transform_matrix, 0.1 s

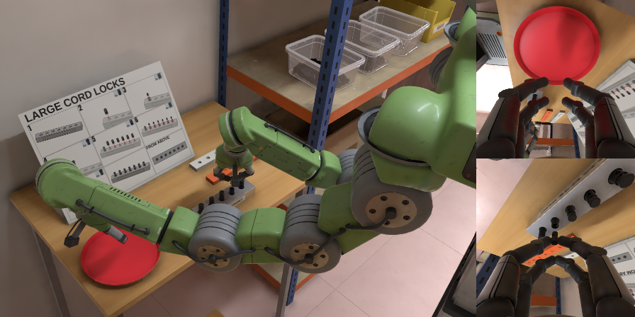R 521 -25 94, 27 -34 -90, 78 63 0, 8, tips 18 -13 146, 18 11 145, -18 4 146, -18 -6 145. L 606 303 105, 3 -45 -89, 100 7 0, 21, tips 18 19 146, 18 -19 146, -18 -18 146, -18 19 147. Base. Camera -24 780 943, 42 -64 -64, -81 -58 4
right matrix: -0.566 0.777 0.274 0.521 0.697 0.629 -0.345 -0.025 -0.441 -0.004 -0.898 0.094; gripper: 0.008; thumb: 0.018 -0.013 0.146; index: 0.018 0.011 0.145; middle: -0.018 0.004 0.146; ring: -0.018 -0.006 0.145
left matrix: -0.057 0.998 0.031 0.606 0.889 0.065 -0.453 0.303 -0.454 0.002 -0.891 0.105; gripper: 0.021; thumb: 0.018 0.019 0.146; index: 0.018 -0.019 0.146; middle: -0.018 -0.018 0.146; ring: -0.018 0.019 0.147
base: 0.000 0.000 0.000

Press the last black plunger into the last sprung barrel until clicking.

right matrix: -0.566 0.779 0.270 0.520 0.698 0.627 -0.346 -0.025 -0.439 -0.008 -0.899 0.092; gripper: 0.000; thumb: 0.018 0.001 0.139; index: 0.018 -0.011 0.134; middle: -0.018 -0.019 0.133; ring: -0.018 0.015 0.133
left matrix: -0.057 0.998 0.031 0.607 0.889 0.065 -0.453 0.303 -0.454 0.002 -0.891 0.104; gripper: 0.022; middle: -0.018 -0.018 0.147
